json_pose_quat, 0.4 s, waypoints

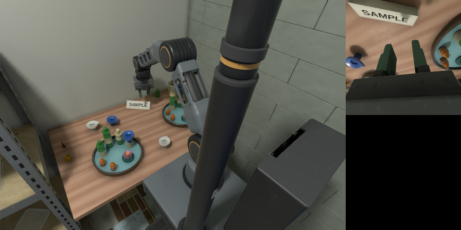R 591 -65 116, 5 -2 -100, -34 -94 0, 32. Base. Camera -175 357 704, 59 -48 -65, -61 -79 4
{"arm": {"position": [0.591, -0.065, 0.116], "rotation": [0.007, 0.985, -0.172, 0.029], "gripper": 0.032}, "base": [0.000, 0.000, 0.000]}

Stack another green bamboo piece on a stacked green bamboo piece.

{"arm": {"position": [0.661, -0.203, 0.082], "rotation": [0.015, 0.982, -0.172, 0.073]}}
